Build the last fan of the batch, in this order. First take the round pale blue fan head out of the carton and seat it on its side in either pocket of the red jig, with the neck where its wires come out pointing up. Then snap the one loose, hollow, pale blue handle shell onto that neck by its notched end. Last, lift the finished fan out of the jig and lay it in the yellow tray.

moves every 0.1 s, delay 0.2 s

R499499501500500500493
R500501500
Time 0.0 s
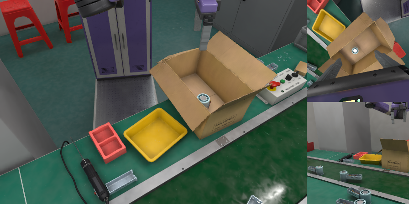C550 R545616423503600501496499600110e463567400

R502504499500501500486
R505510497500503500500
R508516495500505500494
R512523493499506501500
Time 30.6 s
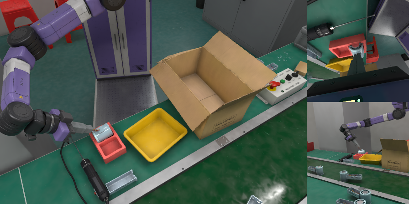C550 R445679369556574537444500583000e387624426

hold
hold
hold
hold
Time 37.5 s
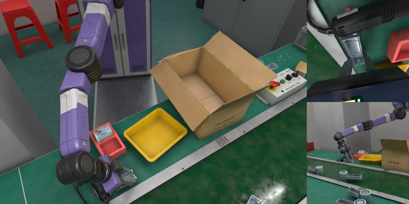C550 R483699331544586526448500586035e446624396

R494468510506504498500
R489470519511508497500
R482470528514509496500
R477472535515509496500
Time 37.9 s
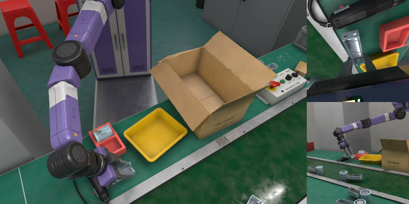C550 R481687334547584529452496588035e437619397

R475480538515509497500
R476488538515509497500
R476491537516508497500e465506521
R475491537516508497500e468507520
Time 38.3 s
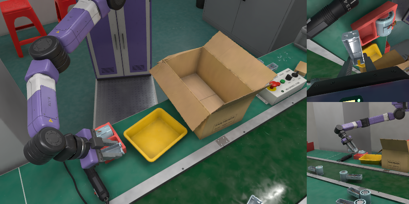C550 R471678349555574539465478591035e416619404

R475491537516508498500
R476492536516507498500
R480492531516506498500
R485493524517507500500
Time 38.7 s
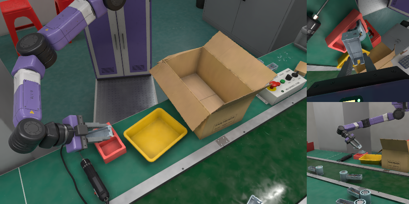C550 R460674365563562547476458587035e400623414

R492495514519511507500
R498497505521515514500
R500498500525519520500
R501499500529522523500
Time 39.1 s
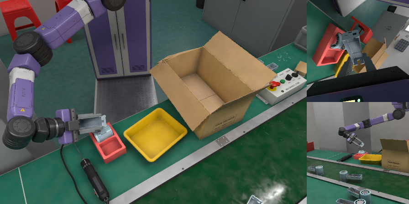C550 R454672373567552553492434575035e394625420

R501499501530523524500
R500499500530524524500
R500498500530524524500e499483497
R500499501531524524500
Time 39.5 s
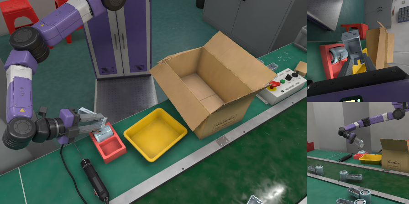C550 R454672373567552553538414535035e393620419

R500498501531524524500
R501498500530524524500
R501499500530523525500
R500499500531523524500
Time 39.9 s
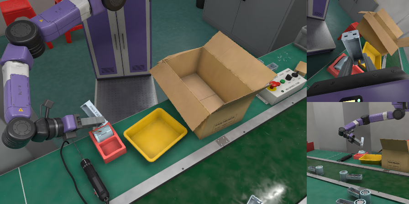C550 R454672373568552553570433476035e393613418

R500498501531524524500
R500499501530523524500e505482496
R500499501525519520500
R500499500518514514500
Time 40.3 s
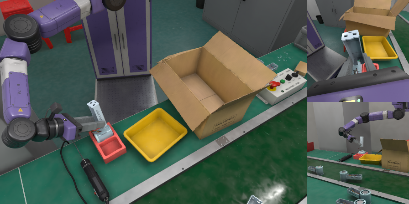C550 R454672373567552553568484429035e395607416

R500502501509507508500
R501507501503502503500
R501513501
R500517500
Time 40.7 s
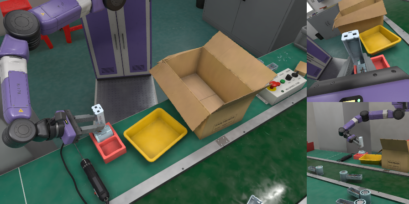C550 R454673373567552553555513418035e397603414

R500515500
R501509501
R501503501
R500500501
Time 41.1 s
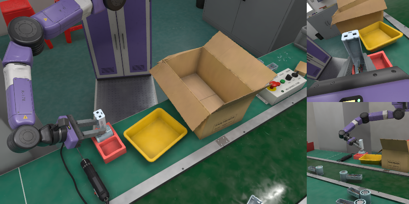C550 R454680373567552553555514418035e398608413

hold
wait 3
R501499500
hold
hold
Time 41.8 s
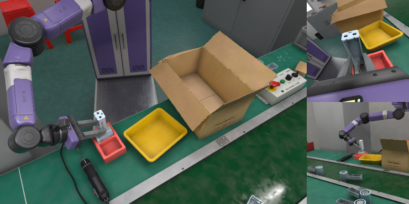C550 R454681373567552553555513418035e398608413

R501498501
hold
hold
R499500500500500499500
R498502499500499498500
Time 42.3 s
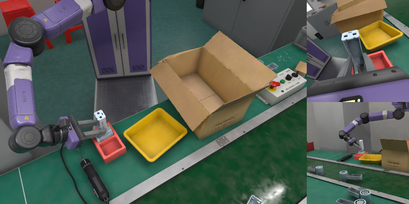C550 R455681373567552553555513418035e398608413

R498503499
R499502499
R499502500
R500502501
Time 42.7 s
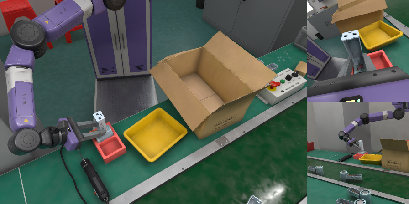C550 R454682372567551554556512418035e399611412

R500502501
R500501501
R500500501
hold
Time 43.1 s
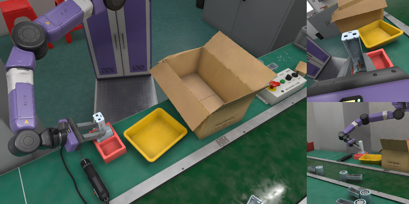C550 R454683372567551554556512418035e400612412

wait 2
R501500501499500501500
R501501501498500502500
R501503501
R501505501
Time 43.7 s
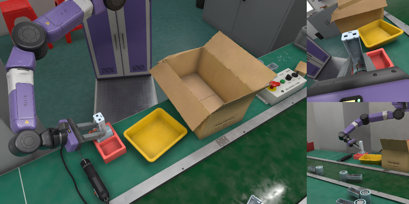C550 R454684372567551553556512418035e400611412

R501508502
R502511503
hold
hold
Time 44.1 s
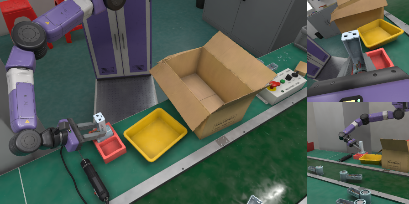C550 R454684373567551553556512418035e400612412

R501508502
R501505501
R501502501
R501499500
R501498500
R501496500
R500495500
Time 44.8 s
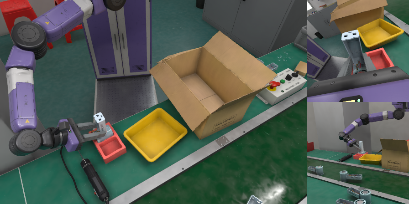C550 R454684373567552553556512418035e399611412

R500495500
hold
hold
R501498501
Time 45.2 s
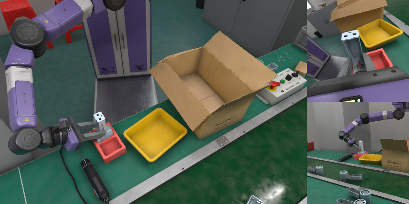C550 R454683372566553553556512418035e399610413

hold
hold
hold
R500501500501500500500
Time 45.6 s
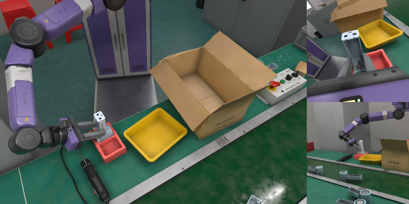C550 R454683372566553553556512418035e399610413

R499502500502501500500
R499502500
R500503501
R501505502
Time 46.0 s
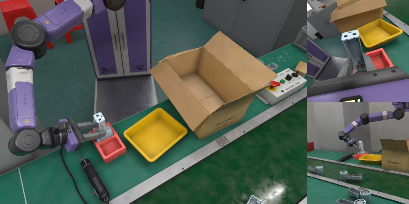C550 R454683372567552553555513418035e400611412

R501506502
R501509503
R502512504
R502516504
